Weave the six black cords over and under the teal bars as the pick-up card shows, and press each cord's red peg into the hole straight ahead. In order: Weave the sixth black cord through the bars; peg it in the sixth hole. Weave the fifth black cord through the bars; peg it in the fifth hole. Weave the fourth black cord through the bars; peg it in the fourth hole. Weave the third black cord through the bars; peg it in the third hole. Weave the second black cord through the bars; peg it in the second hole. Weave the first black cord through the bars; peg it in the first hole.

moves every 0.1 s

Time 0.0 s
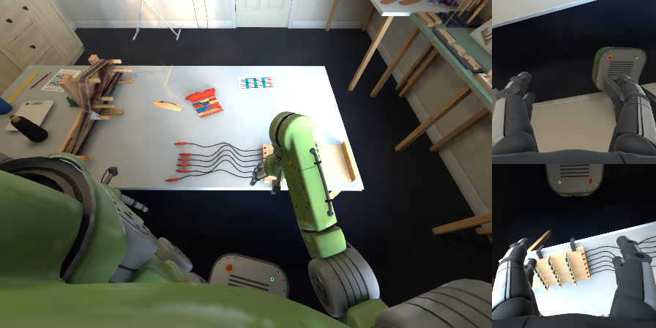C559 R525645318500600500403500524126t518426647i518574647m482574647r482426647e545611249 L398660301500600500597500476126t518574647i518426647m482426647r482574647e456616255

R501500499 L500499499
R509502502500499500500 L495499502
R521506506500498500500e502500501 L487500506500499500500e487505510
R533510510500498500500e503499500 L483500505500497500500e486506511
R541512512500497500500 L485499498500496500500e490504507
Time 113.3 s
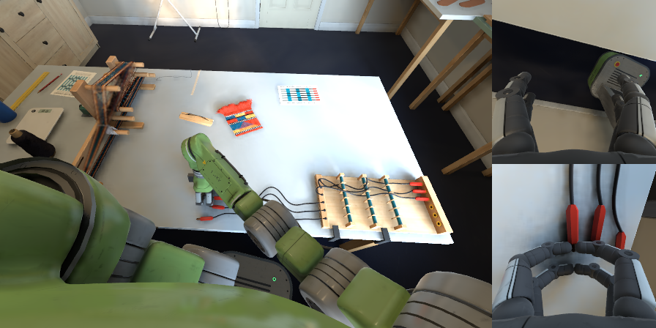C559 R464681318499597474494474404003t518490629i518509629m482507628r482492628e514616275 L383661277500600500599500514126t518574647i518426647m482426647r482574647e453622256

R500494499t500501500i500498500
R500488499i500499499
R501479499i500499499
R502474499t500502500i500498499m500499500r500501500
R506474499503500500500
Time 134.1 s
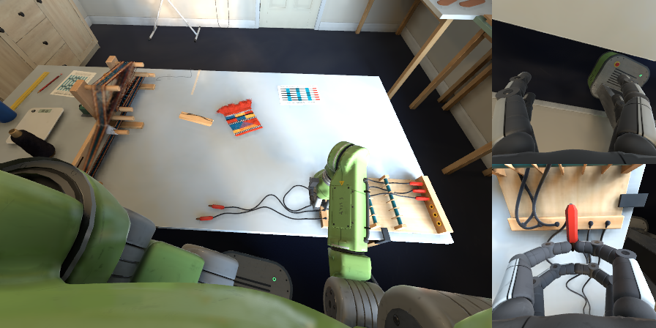C559 R565665312499600500494500400002t518489630i518508631m482506629r482494630e551616237 L382661277500600500599500514126t518574647i518426647m482426647r482574647e452622256

R554500497500500502500e507504509 Le500499500
R546498497501500508500e510505514 Le500498500
R538498498501500514500
R532497498501500519500i500494497m500496498r500504498
R528496498501500522500t500503499i500496498m500498499r500502499
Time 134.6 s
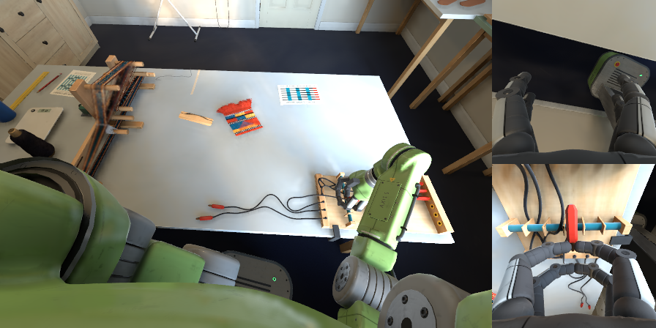C559 R585664311475597501494500400002t518490630i518508631m482506629r482494630e558615245 L382660277500600500599500514126t518574647i518426647m482426647r482574647e452621256

R524496498501500521500t500502499
R520497499501500517500
R511497499501500511500m500498499
R504498499
hold
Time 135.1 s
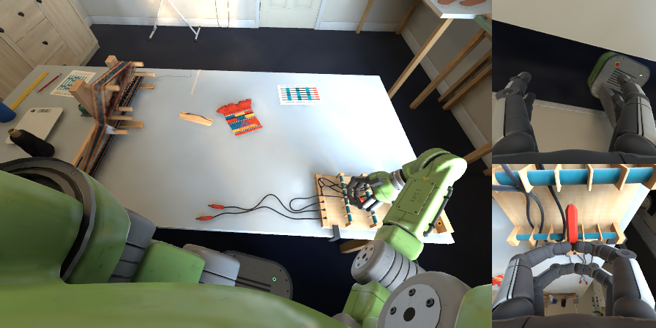C559 R591662311455589503494500400002t518489631i518508631m482507630r482494630e568610251 L382660277500600500599500514126t518574647i518426647m482426647r482574647e452621256

hold
hold
R500500499500500500500
hold
R499500499
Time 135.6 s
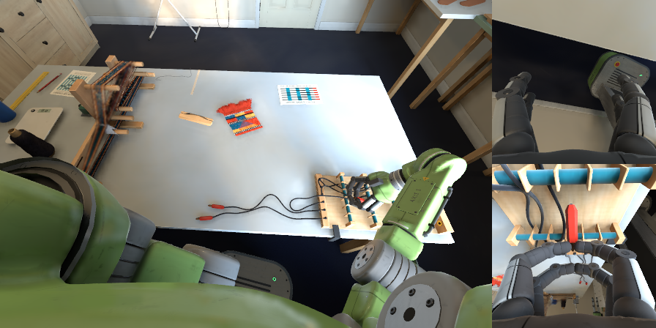C559 R591663310455589503494500400002t518489631i518508631m482507630r482494630e568610251 L382660277500600500599500514126t518574647i518426647m482426647r482574647e452621256

hold
hold
hold
R506507498500500503500
R511514497500501506500
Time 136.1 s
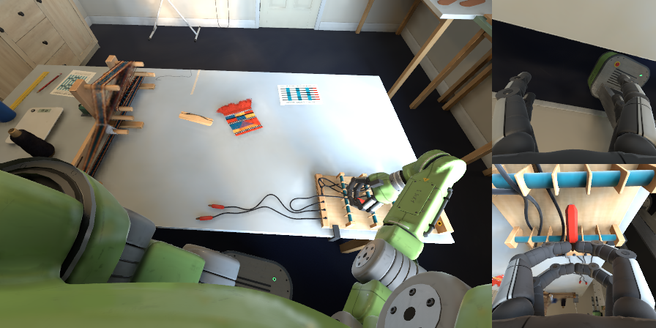C559 R592665310452588503494500400002t518489631i518508631m482507630r482494630e569610252 L382660277500600500599500514126t518574647i518426647m482426647r482574647e453621256

R515515497
R516511498
R513509498500500496500
R509509498500500491500
R505509499499500486500
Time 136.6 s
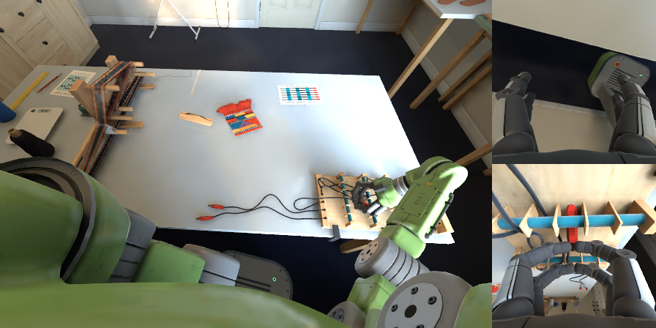C559 R598671309457590503493500400002t518489631i518508631m482507630r482494630e572613253 L382660277500600500599500514126t518574647i518426647m482426647r482574647e452621256

R504509499499500483500
R503509499499500482500
R502509499499499481500
R502509499499499481500
R503508499500500482500
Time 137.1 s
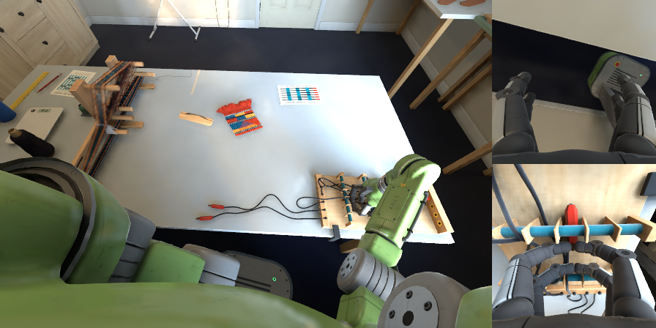C559 R601676309489599500494499400002t518489631i518508631m482507630r482494630e563618248 L382660277500600500599500514126t518574647i518426647m482426647r482574647e452621256

R505506499500500486500
R506504499500500491500
R505502499t500500499i500500499m500501500r500499500
Rt500495500i500507500m500508501r500492501
Rt500492500i500511500m500512501r500488501
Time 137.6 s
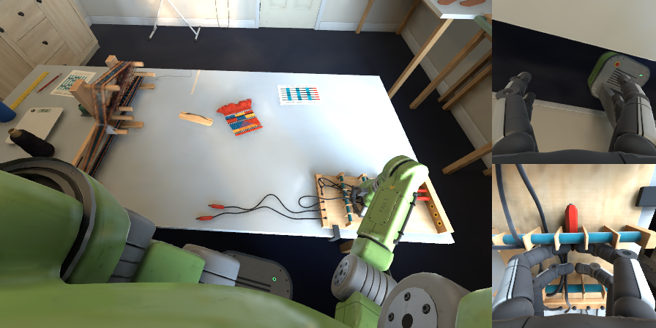C559 R603677309500600500494500400007t518487630i518511630m482510630r482490630e560621246 L382660277500600500599500514126t518574647i518426647m482426647r482574647e452621256

Rt500492500i500511500r500488500
Rt500495500m500507500
Ri500503500
Rr500499500
R500498500
R499489500
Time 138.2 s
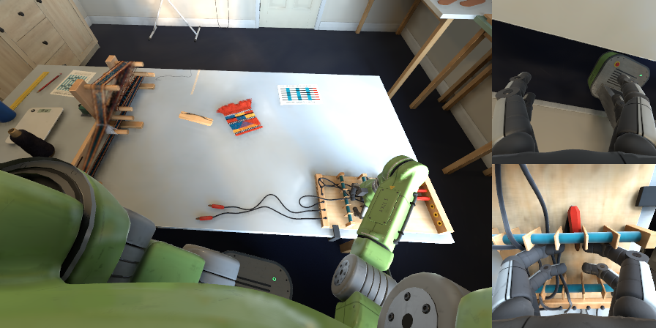C559 R603677309500600500494500400023t518480630i518519630m482519630r482481630e560621246 L382660277500600500599500514126t518574647i518426647m482426647r482574647e452621256

R498480501
R500476500
R503477499
R511483499
R519490499
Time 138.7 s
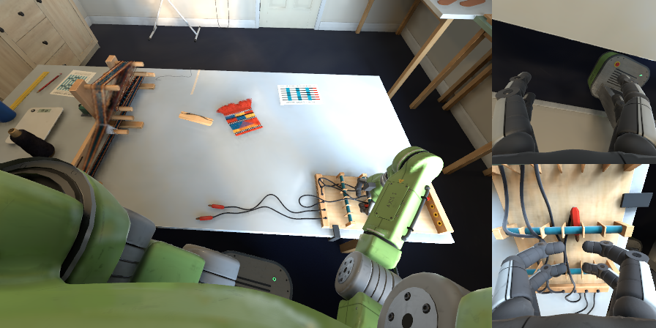C559 R605667309500600500494500400023t518480631i518519630m482519630r482481630e561616247 L382660277500600500599500514126t518574647i518426647m482426647r482574647e453621256

R530496498
R537500497
R535502497
R527501498
R515500499
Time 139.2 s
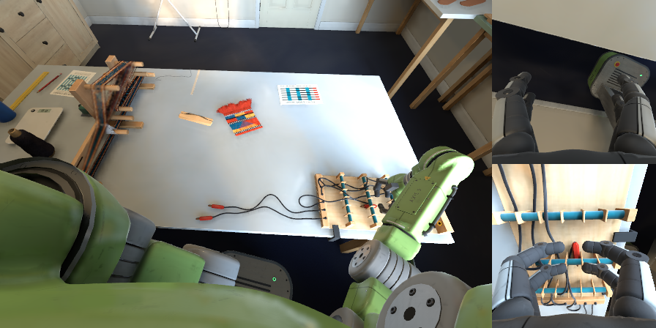C559 R621667308499600500494500400023t518480631i518519630m482519630r482481630e569614252 L382660277500600500599500514126t518574647i518426647m482426647r482574647e452621256

hold
R500499499
hold
hold
R500500499
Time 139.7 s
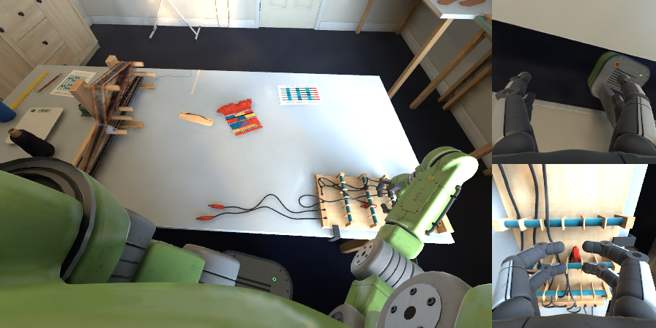C559 R622667308500600500494500400023t518480631i518519630m482519630r482481630e570614253 L382660277500600500599500514126t518574647i518426647m482426647r482574647e452621256

R500502499
R499511498500497500500
R498520498500494499500
R498522498500494499500
R498518499500496500500
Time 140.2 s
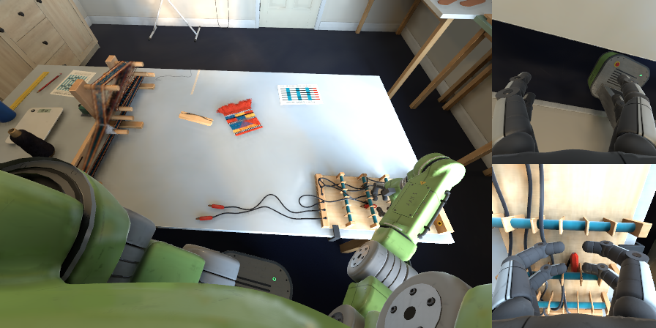C559 R622674308500600500501500400023t518480631i518519630m482519630r482481630e569617252 L382660277500600500599500514126t518574647i518426647m482426647r482574647e452621256

R499514499500498500500
R499511499
R500506499
hold
R499499499
Rt500504500i500497500m500497500r500502500
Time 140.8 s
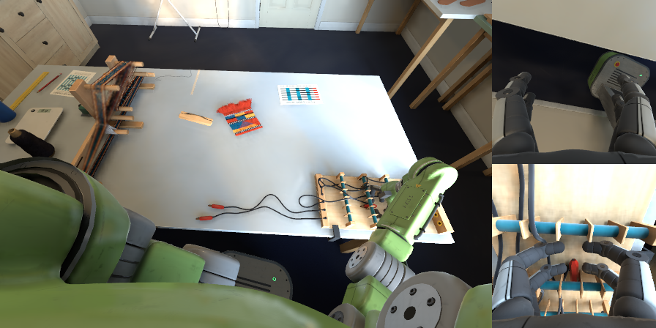C559 R622678308500600500502500400023t518480631i518519630m482519630r482481630e569619252 L382660277500600500599500514126t518574647i518426647m482426647r482574647e452621256

Rt500506500i500495500m500495500r500505500
hold
Rt500503500i500495500m500495500r500505500
Rt500502500i500495500m500495500r500505500
Rt500502500i500495500m500495500r500505500
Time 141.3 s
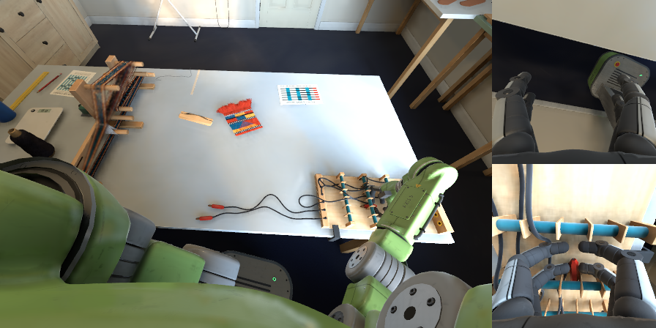C559 R622678308500600500502500400010t518486631i518513631m482513630r482486630e569619252 L382660277500600500599500514126t518574647i518426647m482426647r482574647e452621256

Rt500503500i500495500m500495500r500505500
Rt500504500i500495500m500500499r500499500
Rt500504500i500495500m500500499r500499499
Rt500504500i500495500
Rt500504500i500495500
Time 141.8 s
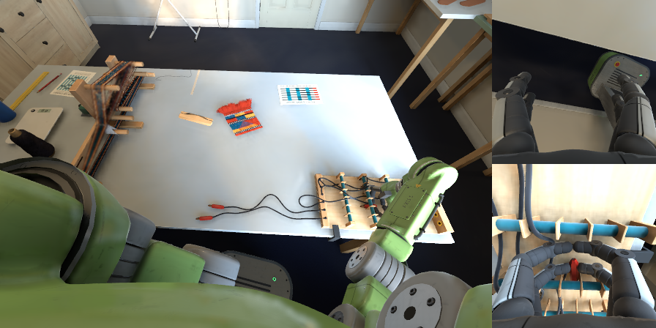C559 R622678308500600500502500400000t518491631i518506631m482512630r482486630e569619252 L382660277500600500599500514126t518574647i518426647m482426647r482574647e452621256

Rt500504500i500495500
Rt500505499i500495499
Rt500505499i500495499
Rt500506498
Rt500506498
Rt500502498i500495497m500499500r500501500
R500499499t500504496i500491494m500495498r500505498
R502496499500504496500t500505496i500490494m500494498r500506498
R505494499500508492500t500506496i500490494
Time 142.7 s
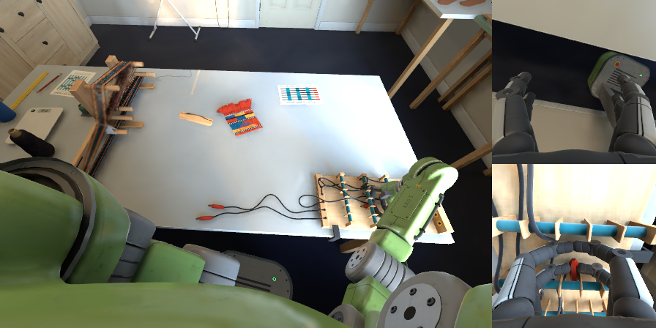C559 R622678307502600499500499400000t518494632i518505632m482511630r482487630e568619252 L382660277500600500599500514126t518574647i518426647m482426647r482574647e452621256

R505491499500507487500t500506496i500490494m500494497r500506497
R504491500500503484500
R502490500499500481500
R502490500499500481500
R503490500499500481500
